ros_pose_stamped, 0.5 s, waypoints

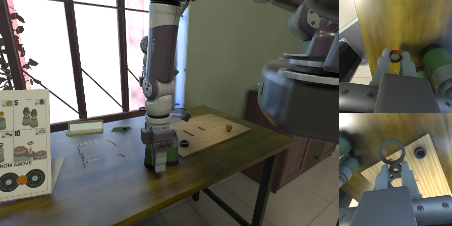R 528 -130 159, -1 0 -100, 70 -72 0, 22. L 376 73 61, -1 0 -100, 76 -65 -1, 21. Base. Camera 133 481 382, 44 -84 -33, -88 -47 3
right_pose: {position: {x: 0.5282, y: -0.1296, z: 0.1587}, orientation: {x: 0.927, y: 0.375, z: -0.004, w: 0.000}}
right_gripper: {position: 0.0225}
left_pose: {position: {x: 0.3763, y: 0.0732, z: 0.0614}, orientation: {x: -0.908, y: -0.418, z: 0.005, w: 0.002}}
left_gripper: {position: 0.0214}
base: {forward: 0.0000, left: 0.0000, turn_left: 0.000}

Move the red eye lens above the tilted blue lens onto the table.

right_pose: {position: {x: 0.5279, y: -0.1296, z: 0.1588}, orientation: {x: 0.927, y: 0.375, z: -0.004, w: 0.001}}
right_gripper: {position: 0.0000}
left_pose: {position: {x: 0.3765, y: 0.0735, z: 0.0294}, orientation: {x: -0.908, y: -0.419, z: 0.002, w: -0.001}}
left_gripper: {position: 0.0002}
